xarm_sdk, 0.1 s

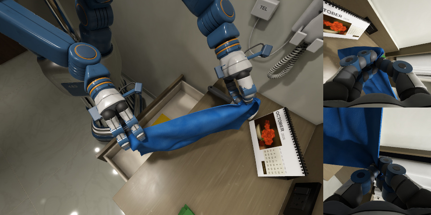R 576 353 1101, 82 52 -25, 21 13 97, 0, tips 0 -5 116, 16 9 120, -20 5 118. L 489 645 1094, 84 30 -45, 53 -24 81, 0, tips 0 9 112, 16 -10 114, -16 -10 114. Camera 682 422 1420, -48 1 -88, 6 100 -2
right.set_servo_cartesian([575.9, 353.2, 1100.8, 104.2, -0.2, 122.3])
right.set_gripper_position(0)
right.move_thumb(0.0, -5.0, 116.4)
right.move_index(16.3, 9.5, 120.3)
right.move_middle(-20.0, 4.7, 117.9)
left.set_servo_cartesian([488.6, 644.8, 1094.1, 119.2, -21.3, 98.5])
left.set_gripper_position(0)
left.move_thumb(0.0, 9.1, 111.6)
left.move_index(16.4, -9.6, 114.1)
left.move_middle(-15.6, -9.7, 114.3)

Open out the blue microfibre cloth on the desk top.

right.set_servo_cartesian([575.8, 353.1, 1100.9, 104.2, -0.2, 122.3])
right.move_thumb(0.0, 7.7, 107.4)
right.move_index(15.0, -4.0, 113.1)
right.move_middle(-15.0, -3.6, 113.8)
left.move_thumb(0.0, 3.2, 107.5)
left.move_index(15.4, -4.4, 110.7)
left.move_middle(-15.0, -4.5, 110.9)
